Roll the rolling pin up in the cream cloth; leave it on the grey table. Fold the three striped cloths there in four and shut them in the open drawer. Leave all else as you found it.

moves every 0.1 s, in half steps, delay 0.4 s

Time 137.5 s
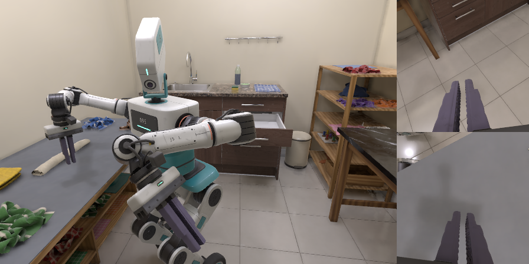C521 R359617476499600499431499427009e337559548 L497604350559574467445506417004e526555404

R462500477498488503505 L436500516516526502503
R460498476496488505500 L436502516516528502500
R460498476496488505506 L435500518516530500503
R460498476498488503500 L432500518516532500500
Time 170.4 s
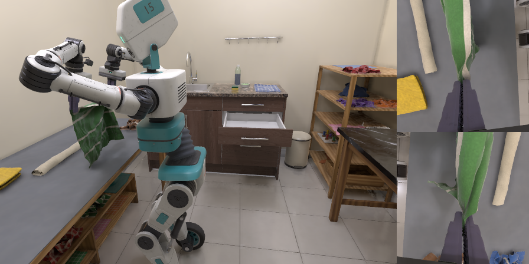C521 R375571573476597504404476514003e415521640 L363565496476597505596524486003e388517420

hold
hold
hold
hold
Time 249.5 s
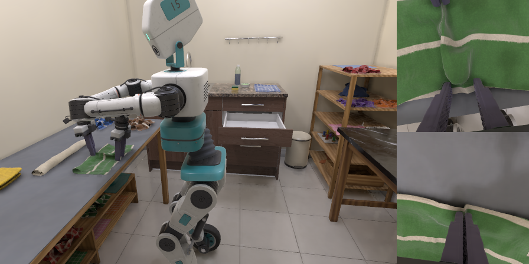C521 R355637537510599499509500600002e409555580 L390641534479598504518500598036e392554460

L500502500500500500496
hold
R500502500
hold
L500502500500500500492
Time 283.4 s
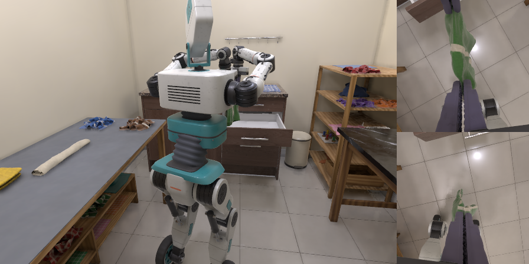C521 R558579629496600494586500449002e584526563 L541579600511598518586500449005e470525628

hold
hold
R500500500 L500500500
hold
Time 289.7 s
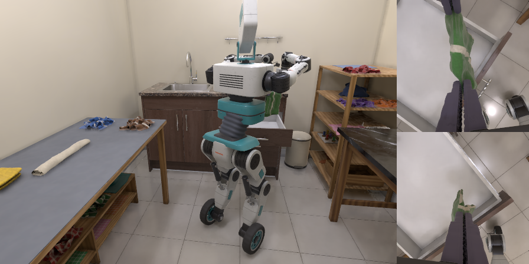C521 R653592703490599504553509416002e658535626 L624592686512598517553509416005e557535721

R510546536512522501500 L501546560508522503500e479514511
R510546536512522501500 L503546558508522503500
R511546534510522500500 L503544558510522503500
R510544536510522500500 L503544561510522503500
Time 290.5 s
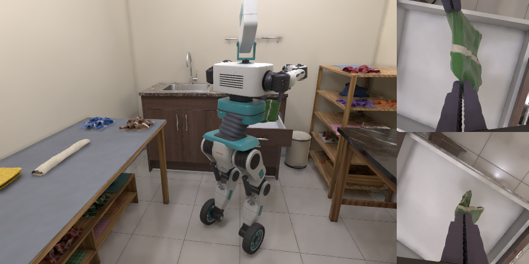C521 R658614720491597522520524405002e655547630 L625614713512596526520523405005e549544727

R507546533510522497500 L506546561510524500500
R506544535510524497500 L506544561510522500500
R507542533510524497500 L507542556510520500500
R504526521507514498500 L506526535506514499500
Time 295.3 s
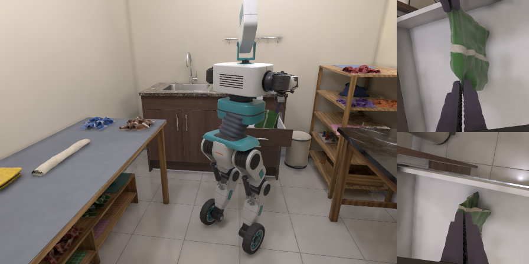C521 R660640733503592538485538409002e647562634 L627640738520592534485537408005e543556729

R493526454497500500500 L492526455499500502500
R495530458494500501500 L494530459496500502500
R494532462493500502500 L493532461494500501500
R494532462493500502500 L493532464494500501500
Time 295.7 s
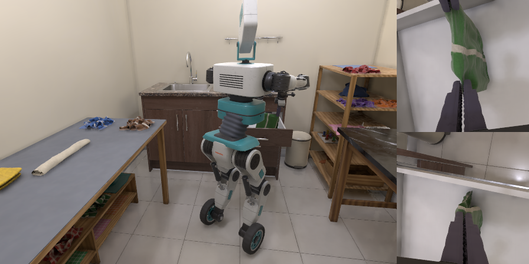C521 R658645722503592538485538409002e660561625 L625645728520592534485537408005e544559728

R494534462494502501500 L493534464493500502500e511516493
R494536462493502499500 L494534462493500502500e511514493
R493536464492500501500 L493536464492502501500e508518493
R494536465492500501500 L493536464492502501500
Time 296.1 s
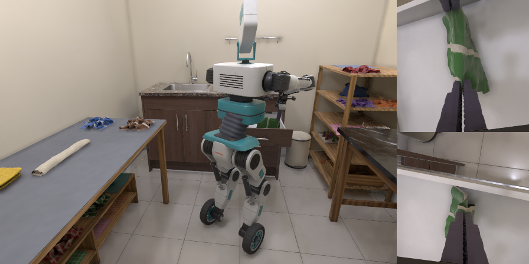C521 R657651713502593536485536408002e665561619 L624651719519593532485535408005e546563727

R496538463490500503500 L493536464492500501500
R496538463490500503500 L494538465492500501500
R494538465492500501500 L493538467490500503500
R495538468490500500500 L493538467490500503500
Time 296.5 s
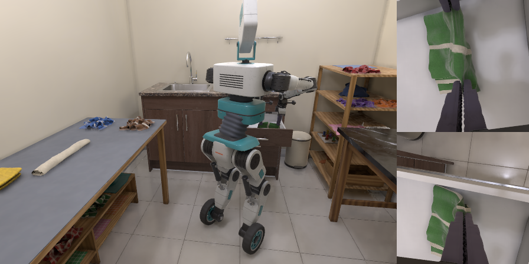C521 R655658706502595532485532406002e667563617 L622658711518594528485531406005e548567725

R495540468489500501500 L493540467489500501500
R495538471490500503500 L495538471490500500500
R498524480494500501500 L496522482494500501500
hold
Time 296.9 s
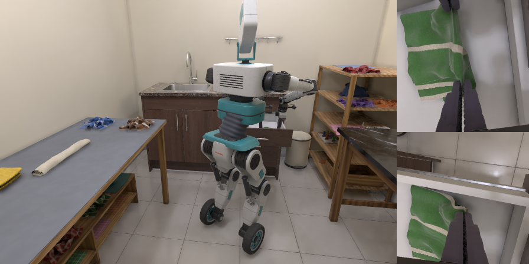C521 R654667697500597525484524404002e667567615 L621667703517596521484524404005e550572723

L498500499
hold
R500500500
R499502494494500501500 L499502494494500501500
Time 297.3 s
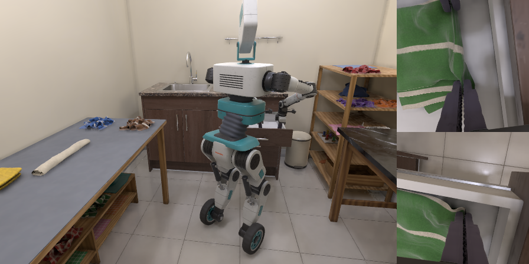C521 R653674691499598518484518403002e666571615 L620674697517597515485518403005e550577721

R499506489490500500500 L499506489490500503500
R497508488489500501500 L497508488488500503500
R498508486489500501500 L498506486489502501500
R498508486489500501500 L496506486489500501500
R498508486489500501500 L497508485489500501500
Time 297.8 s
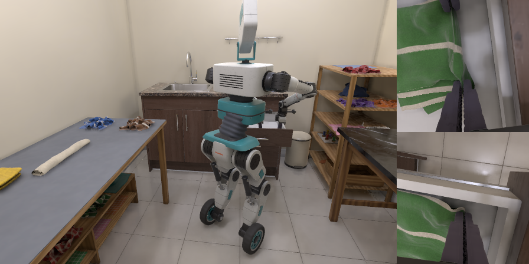C521 R653674691499599517484516403002e666571615 L620675696517598513484516403005e550577721

R498508483488500503500 L497508485488500503500
R498508486489500501500 L497508488489500501500
L498506493493500502500
R500502497
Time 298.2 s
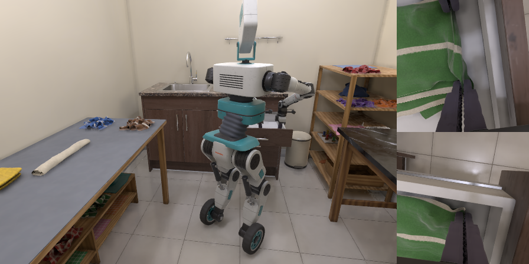C521 R653676688498600510484509402002e664572617 L620676694515599506484509402005e549578722

hold
L498502499
R503500500497500500510 L498502499500500500510e502494501
R502500501497500500507 L499502502500500500505
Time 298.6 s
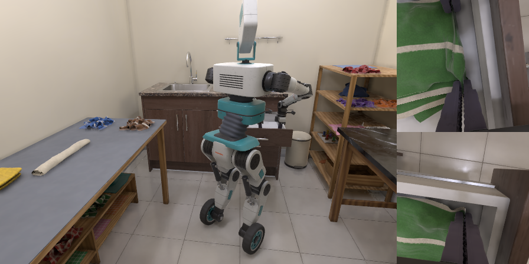C521 R652677685497600501484501401002e662573619 L619677691514599498484500401005e548579721

R500500503500500500516 L499502502500502500513
R499498504 L500498503
R499494504500500500512 L502494504500500500511
R499486504 L502484504
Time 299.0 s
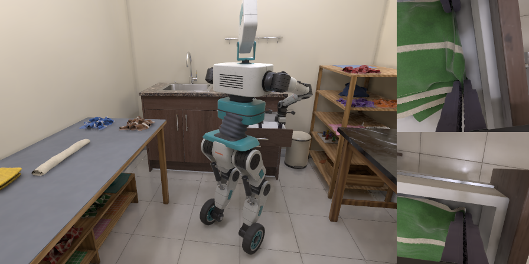C521 R652677685497600501484501401002e662573619 L619677691514599498484500401005e548579722

R501476506 L501474506
R502462507 L502462507
R501450508 L503454510500500500496
R501440511503500500500e515456497 L498446519503500500500
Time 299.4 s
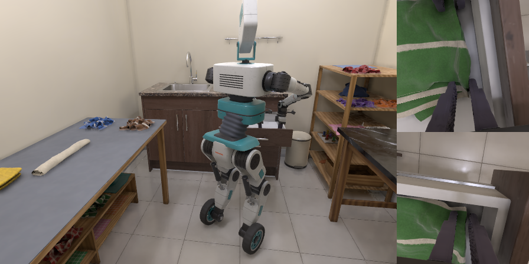C521 R652677686497600501484500401021e661573620 L619677691514599498484500401021e548578722

R500432513507500501500 L494442531508500499487
R499424517511500499500 L489440543511500499500
R499422517514500498500 L486440547514500498489e479456517
R499430514514500498500 L485446544514500498500
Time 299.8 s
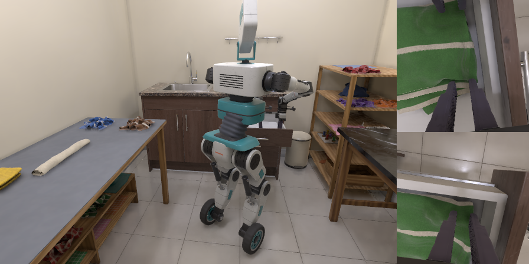C521 R653669687497600501484500401021e663569620 L619669693514599498484500401021e547574724

R500446513511500499500 L490458535511500499500
R501470508 L494478521507500501500
hold
R500500500500500500500 L500502500500500500500
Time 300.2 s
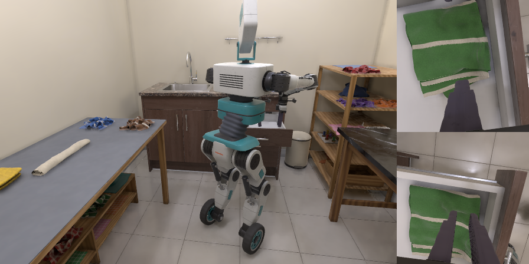C521 R653655690498600508484507402021e668558616 L617658700515599504484507402000e542566727

hold
hold
L496520505497500498500
L494542511492500497500
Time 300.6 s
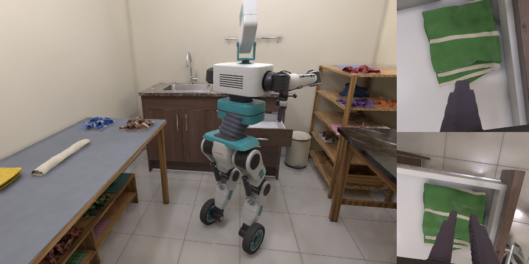C521 R652645692498599514484514402021e670553614 L615650706516598511484514402000e540562729

L492560517489500494500
L491570518486502492500
L488574518487502490500
L489570517487500490500e475530496
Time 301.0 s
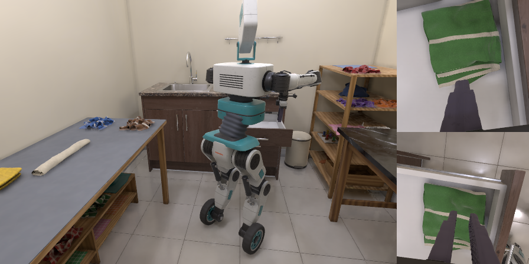C521 R652645692498599514484514402021e670553614 L615652706517598510484513402000e539563729

L493560512491500493500
L497546510494500495500
L498532506
L499522502
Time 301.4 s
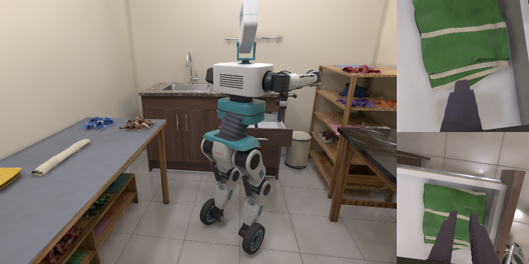C521 R652645692498599514484514402021e670553614 L613667710522598501484505401000e532571728

L501516498
L500512500
L500510500
L500508500
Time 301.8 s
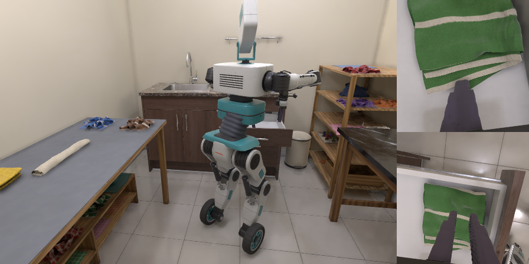C521 R652645692498599514484514402021e670553614 L612677712525597496484500401000e530575727

hold
hold
hold
L499504502
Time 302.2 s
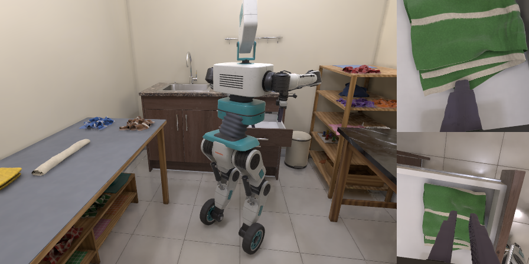C521 R652645692498599514484514402021e670553614 L612680712526597496484500401000e531577727

L499504504
L500504510
L500504516
L501504518
L500504523
L502504527
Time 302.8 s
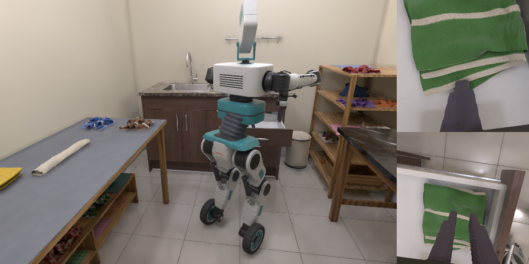C521 R652645692498599514484514402021e670553614 L612680712526597496484500401000e531577727

L502504527
L500504526
L500504523
L501504518
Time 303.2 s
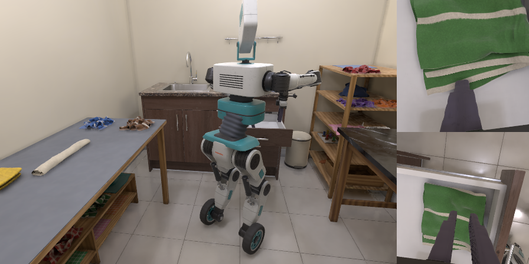C521 R652645692498599514484514402021e670553614 L613680716526597496484500401000e531577727

L500502510
L499494507
L499484504
L507472501
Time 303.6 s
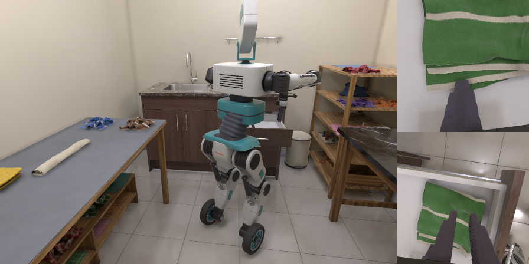C521 R652645692498599514484514402021e670553614 L613680721526597496484500401000e531577727

L514466501e508478506
L524460501
L528460500
L527466501
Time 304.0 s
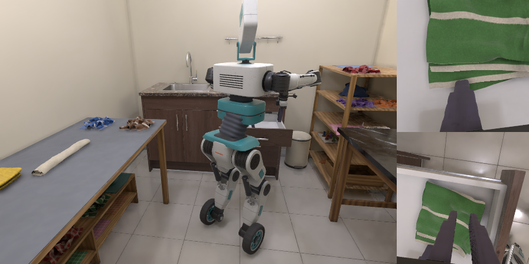C521 R652645692498599514484514402021e670553614 L613679723526597496484500401000e531576727

L523472500
L513484500
hold
hold
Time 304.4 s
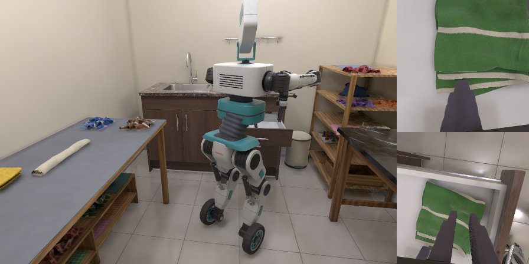C521 R652645692498599514484514402021e670553614 L617672723526597496484500401000e533572728

hold
L507512508
L515524517
L521532522
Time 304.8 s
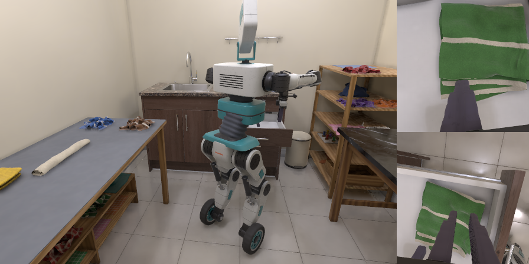C521 R652645692498599514484514402021e670553614 L621667723525597496484500401000e535570728

L524536524
L522534520
L513532516
L507526508
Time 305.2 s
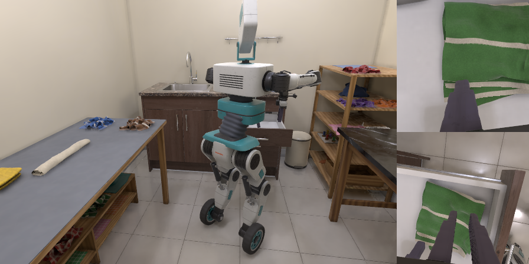C521 R652645692499599514484514402021e670553614 L623670725525597496484500401000e537572727

L502520504
L502514501
L500510500
L496506499
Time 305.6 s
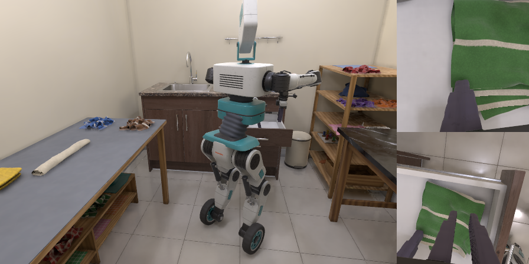C521 R652645692499599514484514402021e670553614 L627677729525597496484500401000e543577724

L493504499
L486504499
L478504498
L476504499
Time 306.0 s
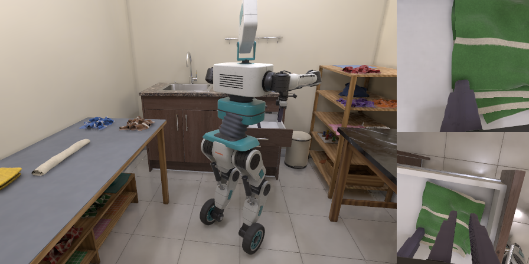C521 R652645692499599514484514402021e670553614 L627680730526597496484500401000e544579723

L474504497e484492508
L477504497
L478504498
L481504498
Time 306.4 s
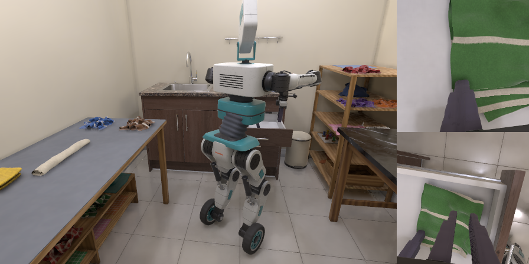C521 R652645692498599514484514402021e670553614 L625680730526596496484501401000e542579724

L486502499
L490494500
L494482498
L495462493500500503500
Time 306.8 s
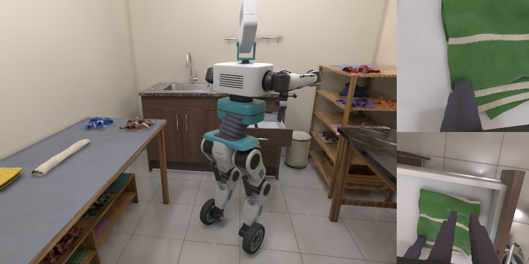C521 R652645692498599514484514402021e670553614 L620680729526596496484501401000e538577725

R500500500 L493444487499500504500
L487430477499500507500
L484418469501500508500e488450516
L480412464501500511500e492446514
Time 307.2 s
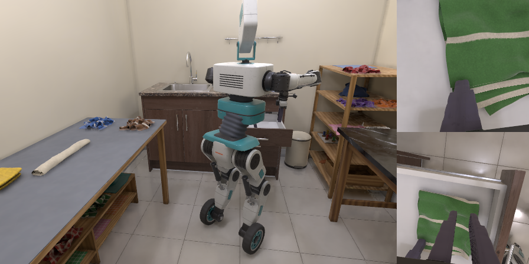C521 R652645692498599514484514402021e670553614 L618677729525597496484500401000e536576726

L479416463501500511500e495456509
L485430468500500510500e498464506
L487448477501500508500e502470504
L493472487
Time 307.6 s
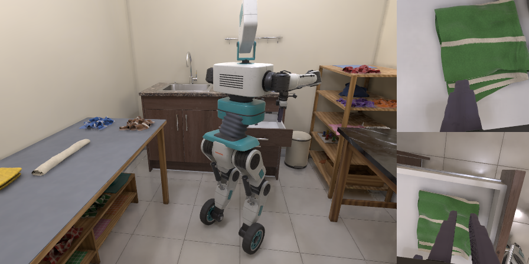C521 R652646692498599514484514402021e670553614 L616663724522598497484500401000e533568729

hold
hold
hold
R503486500500486497500 L500488500500502500500
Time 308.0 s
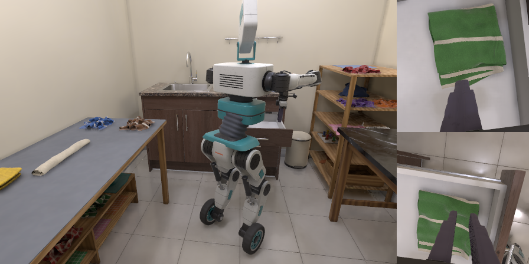C521 R652646692498599514484514402021e670553614 L612648718515599498484501401000e532559731

R503472500501474496500 L500474500500504500500
R504460498501468496500 L500462500500508500500
R504454498501468496500 L500456500500510500500
R504448501501468496500 L500452500500508500500
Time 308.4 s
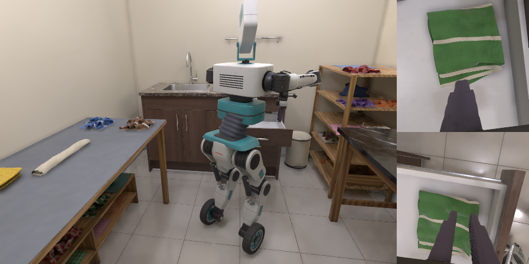C521 R652645692499599514486514402021e670553614 L612647717514599498484500401000e532559731

R506450499498468496500 L500454500502508501500
R508454499499466494500 L500460500502510501500
R507462498501466496500 L501464498501510498500
R508470496501468496500 L501470498501508498500
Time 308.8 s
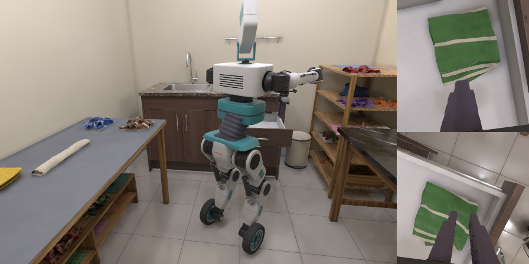C521 R653636692499599515510515402021e671549612 L612638717514599498478501402000e530555731

R507478495498468496503 L501474498502508501500
R507480491498468496500 L504478495502508501500
R510480485499468494500 L506480492502510501510
R511480480499468494500 L506480489502510501507
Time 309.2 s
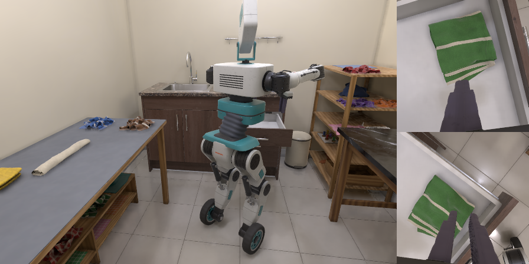C521 R655626692499599514535514407021e672545611 L612629717514599498472502404000e529552731

R510482477498468496500 L509480489502510501508e515480497
R510482475498468496500e510486477 L510480485500510503500e518482496
R512482472498468496503e510482477 L511480483500508503509
R512482469498468496500 L512480482502510501500
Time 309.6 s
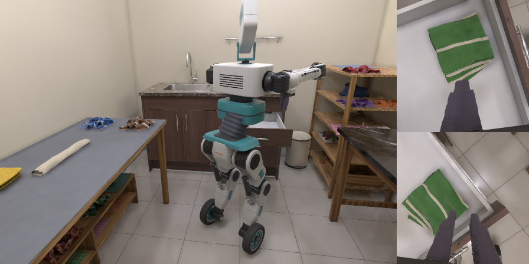C521 R657622690499599514554512417024e673542608 L613625716513599498466503406000e530550731

R510486465497468498500 L515482481502510501503
R513484462497468498500 L515482478500510503500
R513484462498468496504 L515484478502510504504
R512484459497468495500 L515484478503510502500
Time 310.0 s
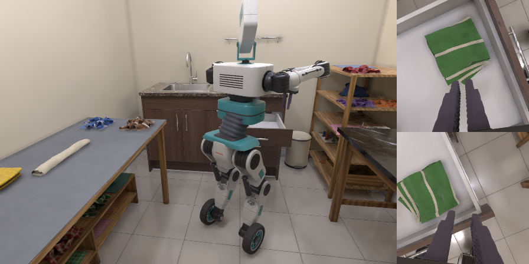C521 R659618683499599512576509435027e676539604 L615620712512599498459503409010e534546731

R511486457495468496500 L516484477502510501504
R512486456497468498500 L517484475500510503500
R513488454497468498504 L517484475502510504504
R512488456496468499500 L518484474502510504500
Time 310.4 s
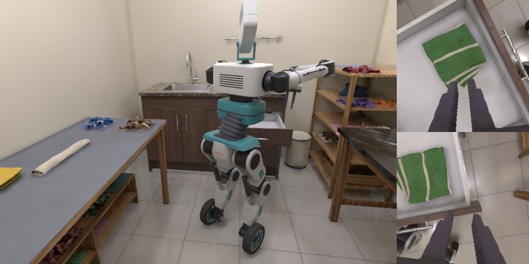C521 R662614675499599510589505456031e679538596 L618616708509600499451503413017e539544730

R512488456494468498500 L517486475500508503505
R512488456495468496500 L517488475500508503500
R512488456497466498505 L517488475500508503503
R511490457496466499500 L517488475500510503500
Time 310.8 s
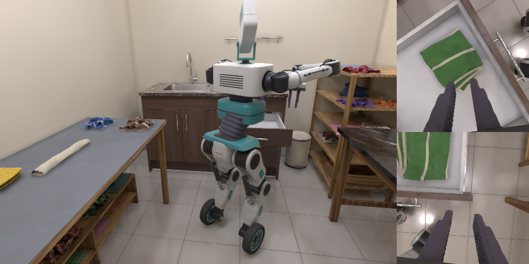C521 R665611665500600508598502479035e681537588 L622613702507600499445503417025e545543728

R511490457496468499500 L516488477502510501504
R509490459496468499500 L517490478502508501500
R509492459497468498503 L516490477500506503503
R510494462497468498500 L515490478500506503500e525486484
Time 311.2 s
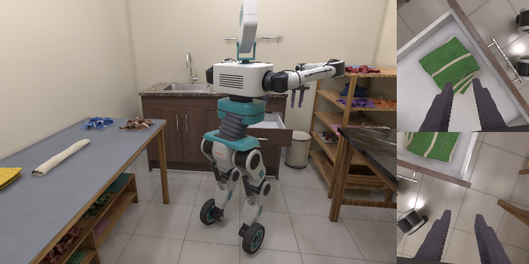C521 R667609657500600506600500501040e682536580 L625610697505600499440502420033e552541725

R509492466497468500500 L512490482500506503503
R508492468497468500500 L511492483500506503500
R508494471497468500500e497492478 L511492483500506503500
R507494475497468500500e498494480 L511492486502506501500
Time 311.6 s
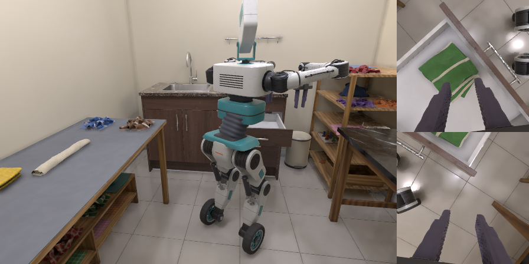C521 R669607647500600503596499529043e683536572 L629607692503600499435501424040e558540722

R506494477498468499503 L510494487500506500503
R505496481498466499500 L507496491500504500500
R504496485497468500500 L505496491
R502498491497482500500 L504496495500502500500
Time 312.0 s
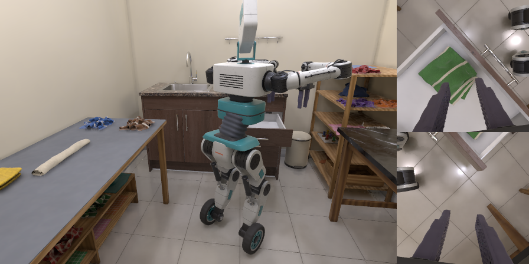C521 R671605640500600501586500551043e683536565 L632605688501600500431500427043e562538719

hold
R500500500500500500500
hold
hold
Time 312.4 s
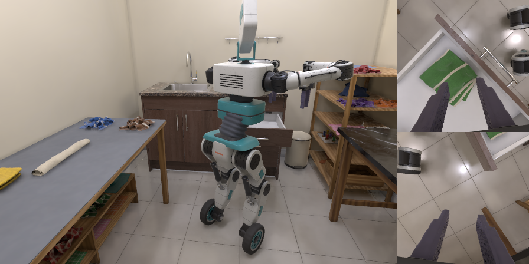C521 R672604636500600500571500570046e683537562 L633604686500600500429500429046e565537717

hold
B499500501
B499500505
B500500509
B501500514
B500500520
R499500502 L499500502 B500500525
B500500529
